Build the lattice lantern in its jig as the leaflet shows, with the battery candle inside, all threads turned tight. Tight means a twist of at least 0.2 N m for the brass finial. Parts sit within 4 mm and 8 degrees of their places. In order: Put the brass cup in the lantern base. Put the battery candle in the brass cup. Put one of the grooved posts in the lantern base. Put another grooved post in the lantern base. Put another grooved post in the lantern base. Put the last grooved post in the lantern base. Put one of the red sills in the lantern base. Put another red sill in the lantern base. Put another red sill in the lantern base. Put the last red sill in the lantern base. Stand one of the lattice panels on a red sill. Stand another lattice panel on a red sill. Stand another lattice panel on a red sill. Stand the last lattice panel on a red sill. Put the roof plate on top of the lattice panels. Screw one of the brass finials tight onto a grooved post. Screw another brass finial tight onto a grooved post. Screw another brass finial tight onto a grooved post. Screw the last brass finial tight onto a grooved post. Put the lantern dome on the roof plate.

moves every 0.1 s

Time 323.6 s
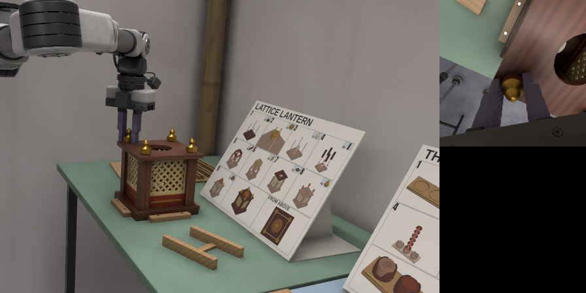C513 R450569541500600500589500454025e431503453

R500500500500558501500e496481504
R500500500500558501500
R500500500500558500500
R500500500499558500500
R500500500499558500500e500495501
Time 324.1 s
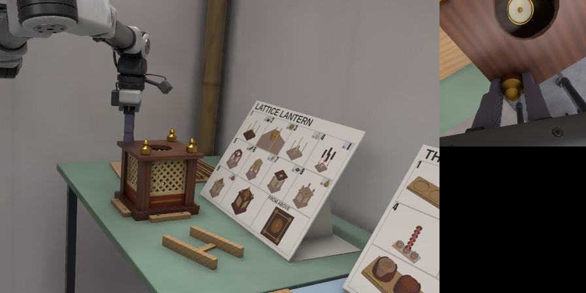C513 R450569541500600500500500400025e429493455

R500500500499559500500e502505499
R500500500500559500500
R500500500500558500500e500500500
R500500500499554500500e502504499
R500500500500534501500
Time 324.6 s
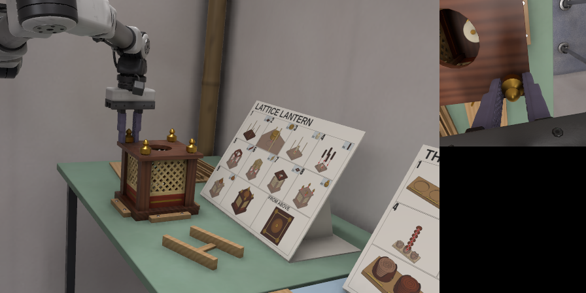C513 R450569541500600500412500453025e429494455

R500500500500512501500
hold
hold
R500500500499500500510
R500500500499499500508
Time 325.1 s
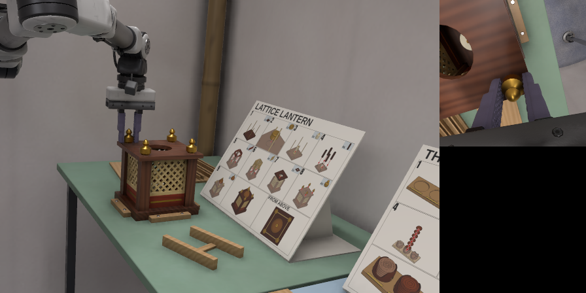C513 R450569541500600500407500462025e429494455

hold
R500500500500495500500
R500500500500475500500
R500500500500453500500
R500500500500444500500e503518495
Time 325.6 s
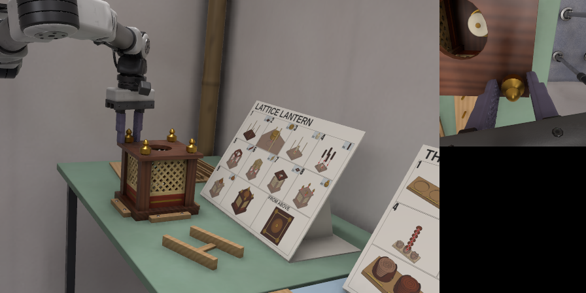C513 R450569541500600500435500424035e429496454

R500500500500442501500
R500500500500442500500
R500500500500442500500
R500500500500442500500
R500500500500442500500e503517498
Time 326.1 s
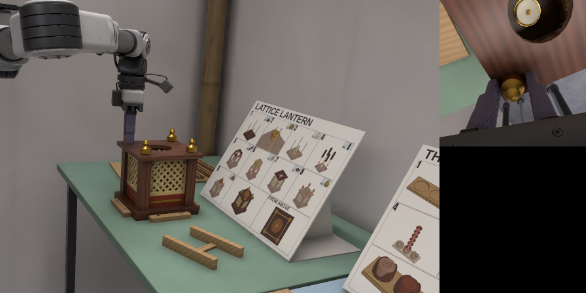C513 R450569541500600500538500407033e431505453

R500500500501442500500
R500500500501442500500
R500500500500442500500
R500501500500442500500
R500501500500442500500
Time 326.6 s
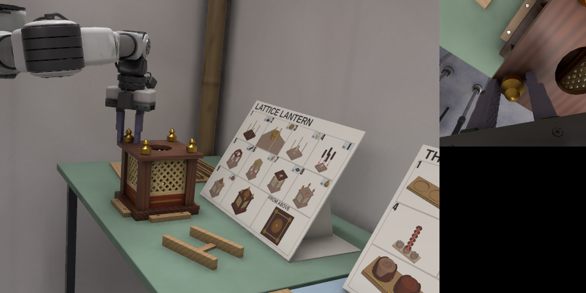C513 R450569541500600500600500491033e432512453

R500500500501442500500
R500500500500442500500
R500500500500442500500e502512500
R500500500500442500500
R500500500500442500500
